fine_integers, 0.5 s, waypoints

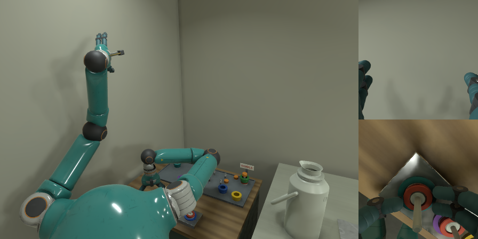R 373 -123 32, -1 0 -100, 13 -99 0, 35, tips 0 -27 128, 12 26 131, -12 25 131. L 461 9 731, 100 2 8, 8 -12 -99, 126, tips 0 75 145, 12 -74 147, -12 -74 147. Base. Camera -547 -184 756, 94 -9 -33, -11 -99 -5
37315,-12288,3223,-31304,-2044,109,3537,0,-2728,12756,1152,2567,13081,-1152,2471,13090,46148,913,73053,-12416,10815,-13246,12610,0,7514,14544,1152,-7409,14653,-1152,-7409,14653,0,0,0

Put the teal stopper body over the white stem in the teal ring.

39904,-13565,6079,-31314,-2035,99,4485,0,-3128,12956,1151,3110,13072,-1152,3060,13082,46138,947,73067,-12420,10815,-13247,12610,0,7514,14544,1152,-7410,14652,-1151,-7410,14652,-3,5,3
